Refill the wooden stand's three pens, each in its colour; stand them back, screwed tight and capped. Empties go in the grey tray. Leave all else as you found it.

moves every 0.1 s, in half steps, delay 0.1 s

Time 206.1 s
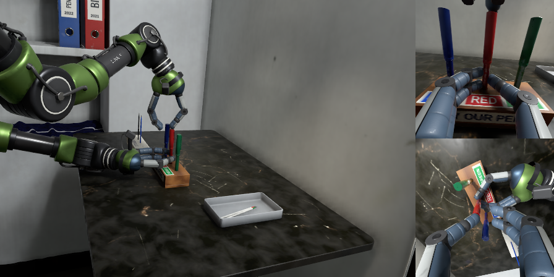C517 R477563481502600501401502489017t500484643i512518646m488518646e425533404 L480589482592499539539501408004t500512645i512491647m488491646e349557443

R497506497t500493504
R499492496t500492504
R501484497497500505500t500492504
R508482499498500507500
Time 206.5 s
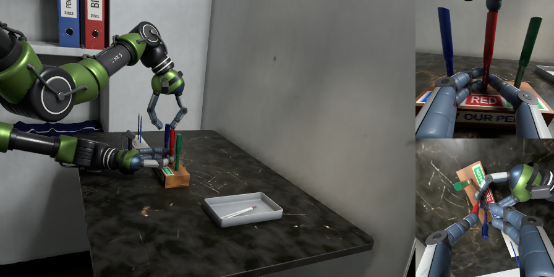C517 R477562481502600501401502489021t500480646i512518646m488518646e425533404 L480589482592499539539501408004t500512645i512491647m488491646e349557443

R520486504497500509500
R530496509496500514500t500502499
R528512510t500504498
R519530509499498509500
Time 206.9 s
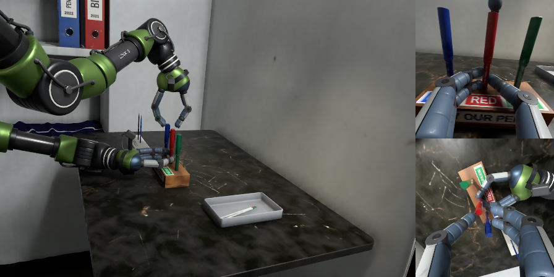C517 R480561482496600499401496489023t500477647i512518646m488518646e427530406 L480589482592500539539501408004t500512645i512491646m488491646e349557443

R510540505
R504542501
R502532499
hold
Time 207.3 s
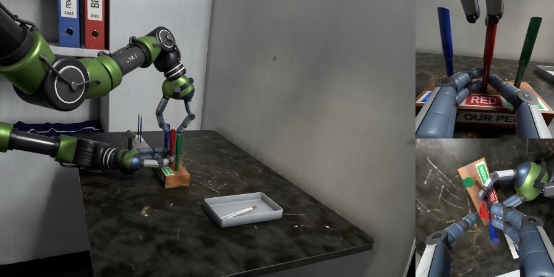C517 R482567483493600498401493489021t500480646i512518646m488518646e430528407 L480589482592500539539501408004t500512645i512491646m488491646e349557443

hold
hold
hold
Rt500506499i500496500m500495500
hold
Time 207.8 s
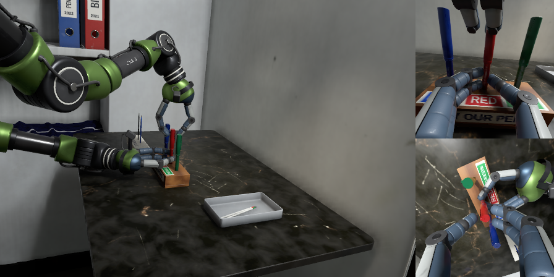C517 R482569483493600498401493489021t500480646i512518646m488518646e429528406 L480589482592500539539501408004t500512645i512491646m488491646e349557443

Rt500505500i500496500
Rt500504500i500496500m500495500
Rt500504500i500496500m500495500
Rt500499500i500499500m500495500
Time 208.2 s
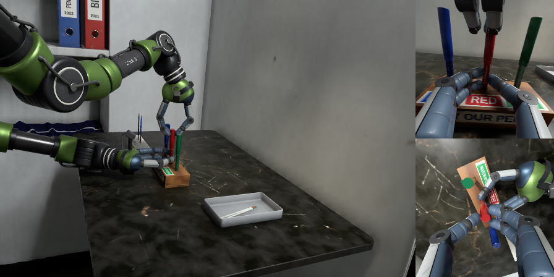C517 R482568483494600498401493489009t500486646i512514647m488512647e429528406 L480589482592500539539501408004t500512645i512491646m488491646e349557443

Rt500499500i500501500m500495500
Rm500495500
Rt500501500i500499500m500499500
Rt500505499i500496499m500499499 Li500513494
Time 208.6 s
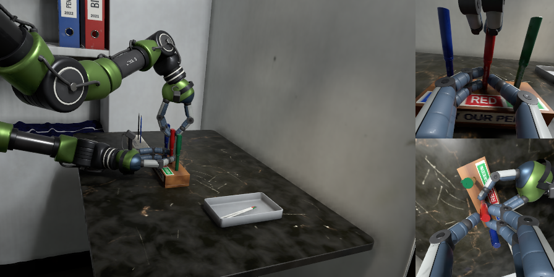C517 R482568483494600498401493489008t500485646i512514647m488507647e429528406 L480589482592500539539501408004t500512645i512491646m488491646e349557443

Rt500507497i500494498m500498498
Rt500506498
R499496498i500494498m500498499
R499488498
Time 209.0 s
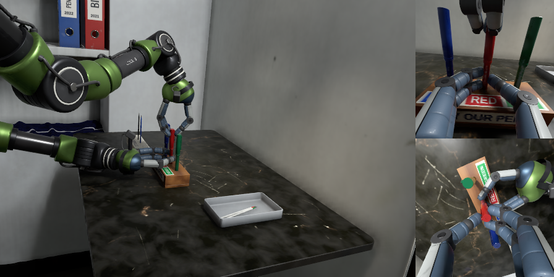C517 R482569483494600498401493489004t500488645i512513647m488505645e429528406 L480589482592500539539501408004t500512645i512491646m488491646e349557443

R499486498
hold
hold
hold
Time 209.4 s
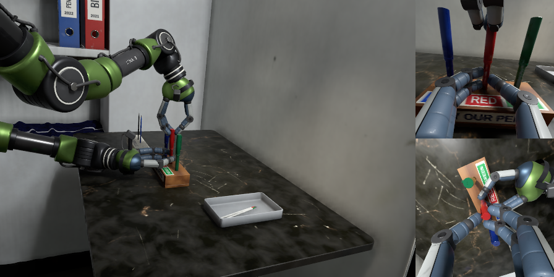C517 R482567483494600498401493489003t500488645i512513647m488504645e429528407 L480589482592500539539501408004t500512645i512491646m488491646e349557443

R499496498
hold
hold
L497500497
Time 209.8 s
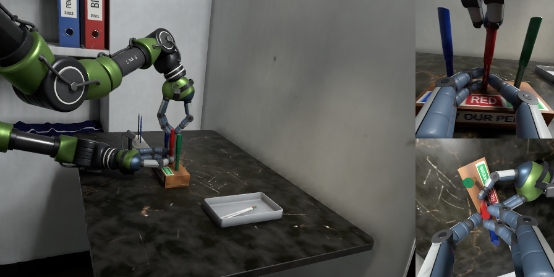C517 R482567483494600498401493489002t500489645i512512647m488504645e429528407 L480589482592500539539501408004t500512645i512491646m488491646e349557443

Rt500502499i500496499 L497494497t500489496i500510496m500510495
Rt500501500i500499500 Lt500496499i500503499m500504499
Rt500499500i500501500m500501500 L497494499t500501500i500499500m500499500
Rt500497500i500503500m500503500 Lt500502500i500498500m500498500
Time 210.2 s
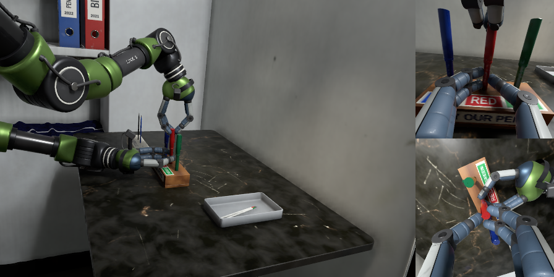C517 R482567483493600498401493489001t500489645i512512647m488504645e429528407 L480588482592500539539501408005t500513646i512491647m488491646e348557443

Rt500496500i500504500m500504500 Lt500503500i500497500m500497500
Rt500495500i500505500m500505500 Lt500504500i500496500m500496500
Rt500494500i500506500m500510501 Lt500504500i500494500m500495500
Ri500503500m500510502 Lt500502500
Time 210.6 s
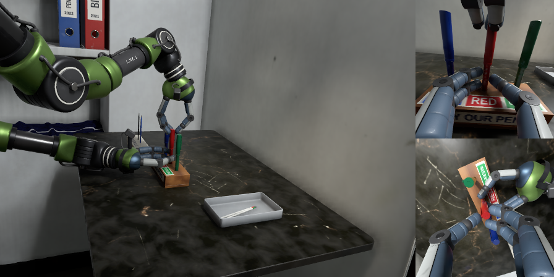C517 R482567483494600498401493489009t500485645i512516647m488508645e429528407 L480588482592500539539500408011t500516646i512488647m488487646e348557443

Lm500497500
Rt500499501m500504501
R497496499t500498501i500501500m500503501 L497498497
R498478501 L487494492
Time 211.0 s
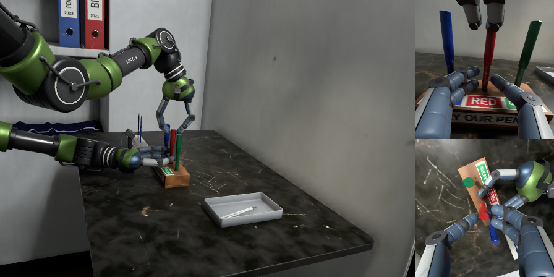C517 R482567483493600498401493489020t500481645i512519647m488517646e429528407 L480588482592500539539500408018t500518646i512483647m488483647e348557443

R494458508t500499500m500502500 L472490486
R484452535497502499500 L455486483500498500500
R472460563496502499500 L443484486500492500500
R467474575 L442488510500482500500
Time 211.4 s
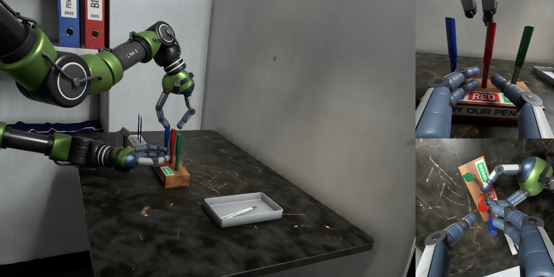C517 R481562486494600498401493489023t500479646i512520647m488519647e430526408 L476587480592500539539500408018t500518646i512483647m488483647e345556441

R469484568496500499500 L450494535500472500500
R480490544 L463504549500472500500
L475512548500476500500
L485512532
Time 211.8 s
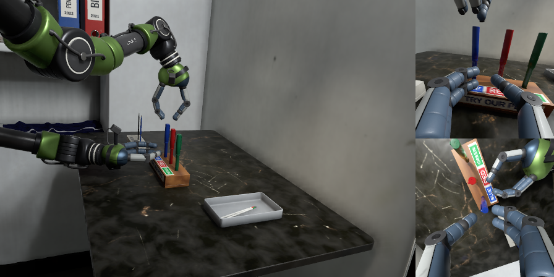C517 R477559496494600495401493490023t500479646i512520647m488519647e429516418 L468586486586500550550500414018t500518646i512483647m488483647e339554438

R497498499
hold
hold
hold
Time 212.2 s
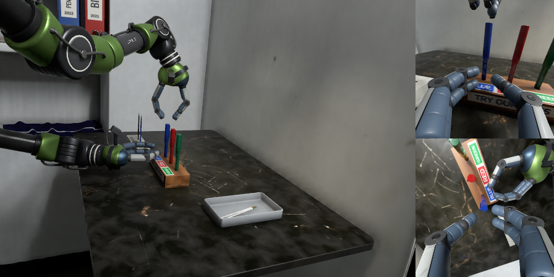C517 R477559497494600495401493490023t500479646i512520647m488519647e429515418 L467587489584500554554500416018t500518646i512483647m488483647e339554438

hold
R497518497 L513500507
R495538497 L526498515501498497500
R495560497 L534498523
R497568497 L534498523
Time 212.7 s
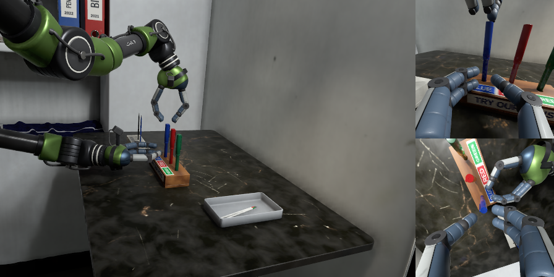C517 R476563497494600495401493490023t500479646i512520647m488519647e429515418 L469587490584500555555500416018t500518646i512483647m488483647e341554438

R497566497 L529498518
R497560497 L526498515
R497550497
R499540496
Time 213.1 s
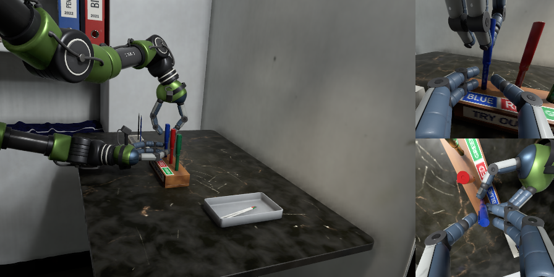C517 R476573497494600495401493490023t500479646i512520647m488519647e428516417 L474587493584499555555500416018t500518646i512483647m488483647e346556441

R499526496
hold
L499498498
hold
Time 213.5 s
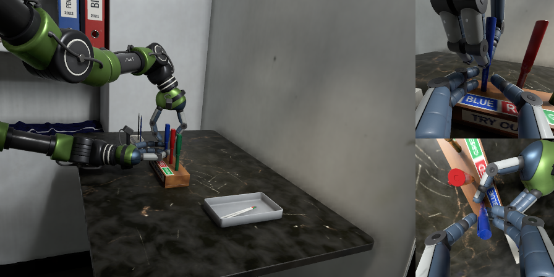C517 R476577496494600495401493490023t500479646i512520647m488519647e428516417 L475587494584499555555500416018t500518646i512483647m488483647e347556441

Lt500495500i500504500m500504500
Lt500494500i500505500m500505500
Lt500494500i500505500m500505500
Lt500494500i500505500m500505500
Lt500494500i500505500m500505500
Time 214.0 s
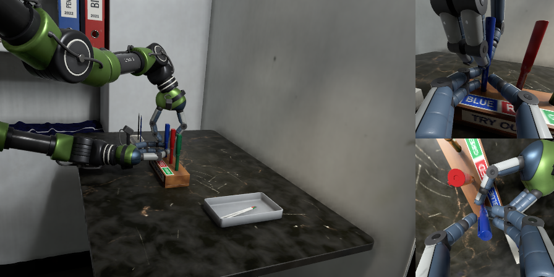C517 R476577496494600495401493490023t500479646i512520647m488519647e428516417 L475587494584499555555500416009t500513646i512487647m488487647e347556441

Lt500497499i500502499m500501499
L499500498t500497498m500502499
L499508498
L499516498i500503499
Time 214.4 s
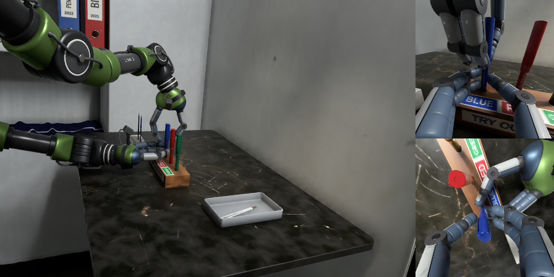C517 R476577496494600495401493490023t500479646i512520647m488519647e428516417 L475587494584499555555500416006t500511646i512488647m488488647e347556441

L499516498
hold
hold
L497510499
